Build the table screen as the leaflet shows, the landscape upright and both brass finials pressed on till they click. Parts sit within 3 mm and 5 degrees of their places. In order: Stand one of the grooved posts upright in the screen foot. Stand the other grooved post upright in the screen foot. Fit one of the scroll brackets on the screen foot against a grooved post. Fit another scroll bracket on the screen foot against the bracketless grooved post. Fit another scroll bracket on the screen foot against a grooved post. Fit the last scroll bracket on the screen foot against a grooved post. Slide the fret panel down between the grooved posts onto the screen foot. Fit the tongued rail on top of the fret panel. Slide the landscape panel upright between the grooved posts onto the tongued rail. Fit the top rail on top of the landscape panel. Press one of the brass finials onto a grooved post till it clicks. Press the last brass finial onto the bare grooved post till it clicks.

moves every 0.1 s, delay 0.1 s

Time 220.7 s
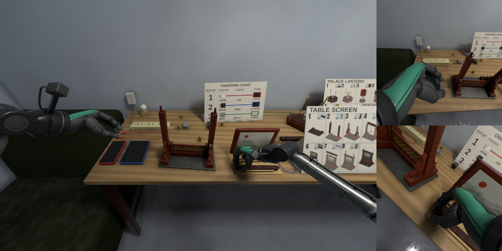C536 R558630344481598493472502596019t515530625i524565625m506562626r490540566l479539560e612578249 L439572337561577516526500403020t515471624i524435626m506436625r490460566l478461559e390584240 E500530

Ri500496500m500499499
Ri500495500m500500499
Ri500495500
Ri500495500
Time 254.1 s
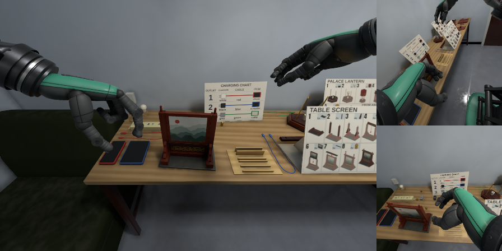C536 R560528337438577516525500597028t515525625i524568626m506568625r490541566l478539559e625541248 L468544298530592476427506432042t515481624i524424626m506425625r490460566l478461559e391567265 E500530

hold
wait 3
R499500501
hold
R500500500
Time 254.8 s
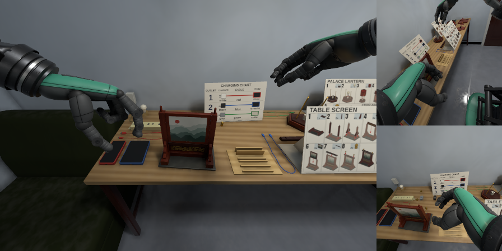C536 R559528337438577516525500597028t515525625i524568626m506568625r490541566l478539559e624541249 L468544298530592476427506432042t515481624i524424626m506425625r490460566l478461559e391567265 E500530

hold
hold
R500503500e500505501 L501502500
R500510501e498517506 L501510501499500500500e496506500
R499519502e497529511 L500519501e492511498
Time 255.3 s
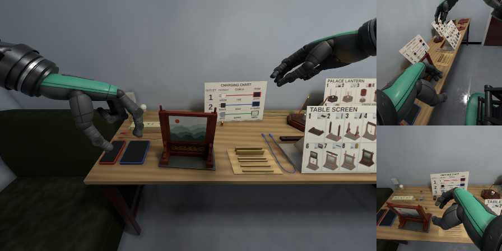C537 R560528337438577516525500597028t515525625i524568626m506568625r490541566l478539559e624542249 L468544298530592476427506432042t515481624i524424626m506425625r490460566l478461559e390566264 E500530

R499525502e497534511 L500524501e490515497
R500524501e498534510 L500523501e491516499
R500518499e497532512 L500518499e493515502
R500509498e496526514 L500510498e494509503
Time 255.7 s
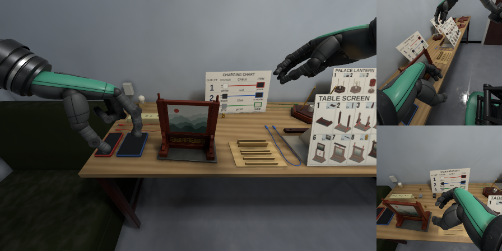C539 R560528332438577516525501597028t515525625i524568626m506568625r490541566l478539559e623546248 L468543293530592475427505432042t515481624i524424626m506425625r490460566l478461559e386562259 E500530

R500501498e496515510 L500502498501500500500e496501501
R500497498
hold
hold
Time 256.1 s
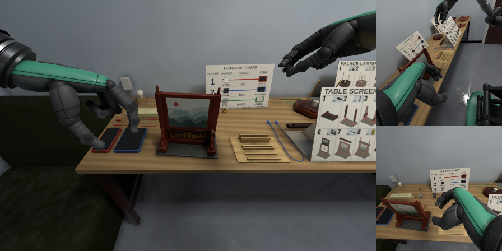C539 R560525331438577516525500597028t515525625i524568626m506568625r490541566l478539559e622547250 L468541292530592476427506432042t515481624i524424626m506425625r490460566l478461559e385560258 E500530

hold
B501499500
B502495500
B505489500
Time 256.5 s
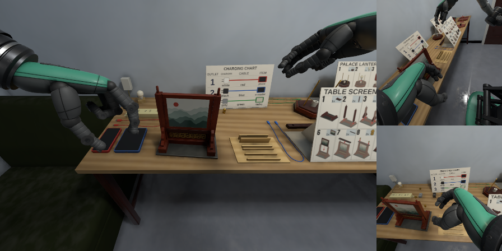C539 R560525331438577516525501597028t515525625i524568626m506568625r490541566l478539559e623547250 L468542292530592476427506432042t515481624i524424626m506425625r490460566l478461559e386560258 E500530

B508482500
B511476501
B514469501
B517463501
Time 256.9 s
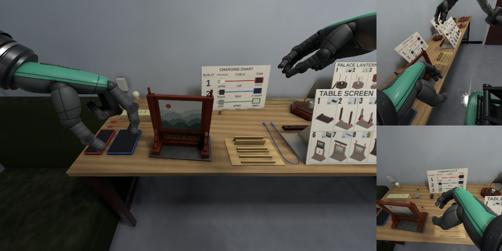C539 R560525331438577516525500597028t515525625i524568626m506568625r490541566l478539559e623547250 L468542292530592476427506432042t515481624i524424626m506425625r490460566l478461559e386560258 E500530

B520458501
B522454501
B524449501
B525444501
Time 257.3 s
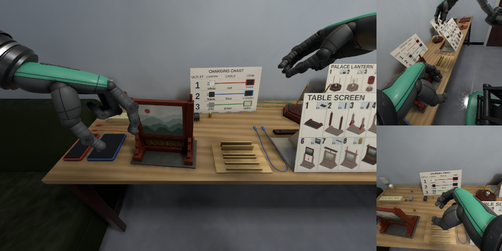C539 R560525331438577516525501597028t515525625i524568626m506568625r490541566l478539559e620547249 L468542292530592476427506432042t515481624i524424626m506425625r490460566l478461559e383560257 E500530

B527440501
B528438501
B530436501
B530434501
